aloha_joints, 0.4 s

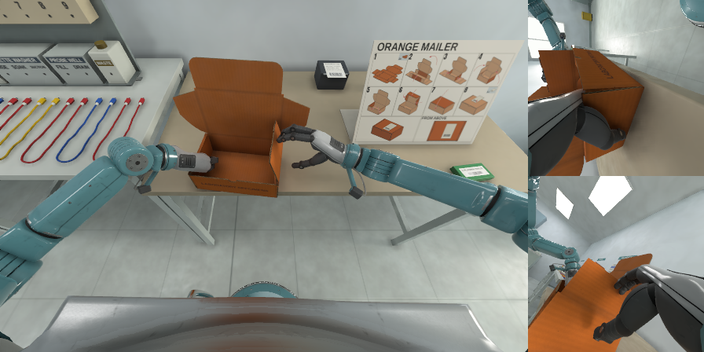R joints 58 50 -77 97 10 29 58, 491 -63 108, 19 81 -55, 30 49 82, 76, tips 15 1 125, 21 94 125, 4 91 125. L joints 30 46 -33 111 59 -51 -73, 522 193 22, 67 4 -74, 5 99 10, 3, tips 13 -38 123, 19 -56 123, 4 -56 125. Torso joints 259. Base. Head 1 57. Camera 156 0 500, 55 1 -84, 2 -100 0
[0.524, 0.801, -0.583, 1.945, 1.036, -0.888, -1.279, 0.03, 0.013, -0.038, 0.123, 0.019, -0.056, 0.123, 0.004, -0.056, 0.125, 1.009, 0.879, -1.349, 1.698, 0.171, 0.513, 1.004, 0.79, 0.015, 0.001, 0.125, 0.021, 0.094, 0.125, 0.004, 0.091, 0.125, 0.259, 0.000, 0.000, 0.000, 0.017, 0.991]

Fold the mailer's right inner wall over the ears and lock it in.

[0.483, 0.801, -0.587, 1.932, 1.018, -0.824, -1.320, 0.00, 0.020, -0.073, 0.104, 0.020, -0.037, 0.114, 0.005, -0.042, 0.118, 1.154, 0.813, -1.486, 1.724, 0.013, 0.380, 1.004, 0.79, 0.015, 0.001, 0.125, 0.021, 0.092, 0.126, 0.004, 0.092, 0.125, 0.258, 0.000, 0.000, 0.000, 0.017, 0.991]
